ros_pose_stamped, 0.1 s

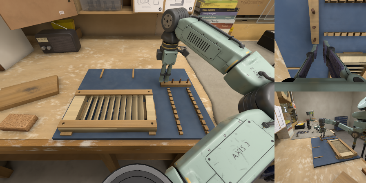R 700 -128 85, -1 0 -100, -100 0 1, 16. Base. Head 0 44. Camera 238 0 432, 72 0 -69, 0 -100 0
pose: {position: {x: 0.7000, y: -0.1284, z: 0.0850}, orientation: {x: 0.708, y: -0.706, z: -0.006, w: 0.002}}
gripper: {position: 0.0163}
base: {forward: 0.0000, left: 0.0000, turn_left: 0.000}
head: {pan: 0.001, tilt: 0.767}

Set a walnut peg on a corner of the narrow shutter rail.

pose: {position: {x: 0.7179, y: -0.1385, z: 0.0852}, orientation: {x: 0.708, y: -0.706, z: 0.000, w: 0.002}}
head: {pan: 0.002, tilt: 0.767}
